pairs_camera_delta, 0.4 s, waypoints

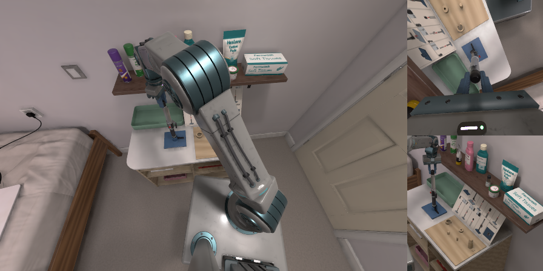R -198 -158 671, 0 53 85, -28 81 -51, 23. Camera 1534, 0 -54 -84

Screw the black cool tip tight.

position x=+0 y=+0 z=+1 rotation rx=+0.0 ry=-25.4 rz=-40.0 grip=+11
